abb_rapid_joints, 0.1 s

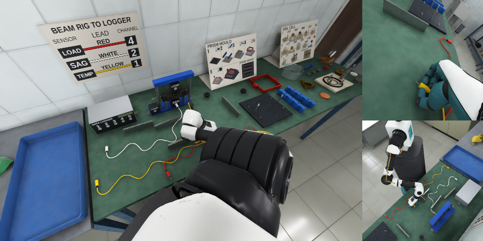R joints -25 43 103 15 -102 147, 190 -538 -2, 8 -7 -99, -70 -71 0, 1, tips 17 36 106, 19 59 105, 6 44 69, -10 40 62, -21 40 55. Torso joints 426. Base. Head -55 51. Camera 35 -68 703, 36 -51 -78, -82 -57 0
MoveAbsJ [-24.6,43.5,103.0,14.6,-102.2,146.6], vmax, fine, tool0;
g_MoveTo 0.6;
Set_thumb [17.4,35.7,106.1];
Set_index [19.0,58.9,105.3];
Set_middle [6.3,43.8,69.4];
Set_ring [-9.6,40.5,62.0];
Set_little [-20.7,39.5,55.2];
Set_torso [425.8];
Set_base [0.0,0.0,0.0];
Set_head [-54.9,51.1];

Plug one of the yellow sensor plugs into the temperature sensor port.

MoveAbsJ [-26.3,43.0,104.0,12.3,-100.8,148.7], vmax, fine, tool0;
g_MoveTo 27.8;
Set_thumb [16.1,16.6,105.9];
Set_index [16.1,77.4,107.4];
Set_middle [6.3,43.7,73.3];
Set_ring [-9.6,40.5,64.9];
Set_little [-21.4,39.1,58.7];
Set_base [-0.1,-0.1,0.0];
Set_head [-54.8,51.1];
